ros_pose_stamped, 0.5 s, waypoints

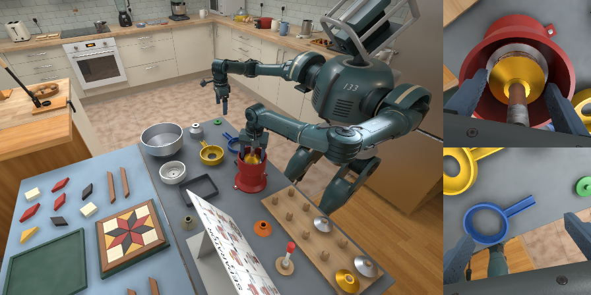R 400 -402 212, 1 0 -100, -20 -98 0, 110. L 442 -58 153, 0 -1 -100, 71 -71 1, 71. Base. Camera 863 500 779, -35 -69 -64, -88 48 -4
right_pose: {position: {x: 0.4002, y: -0.4021, z: 0.2118}, orientation: {x: 0.995, y: -0.099, z: 0.003, w: 0.001}}
right_gripper: {position: 0.1100}
left_pose: {position: {x: 0.4415, y: -0.0584, z: 0.1534}, orientation: {x: 0.924, y: 0.383, z: 0.000, w: 0.005}}
left_gripper: {position: 0.0709}
base: {forward: 0.0000, left: 0.0000, turn_left: 0.000}

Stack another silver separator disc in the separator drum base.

right_pose: {position: {x: 0.4004, y: -0.4023, z: 0.2117}, orientation: {x: 0.995, y: -0.099, z: 0.003, w: 0.001}}
left_pose: {position: {x: 0.4354, y: -0.0369, z: 0.2185}, orientation: {x: 0.924, y: 0.383, z: 0.000, w: 0.005}}
base: {forward: -0.0002, left: 0.0000, turn_left: 0.000}
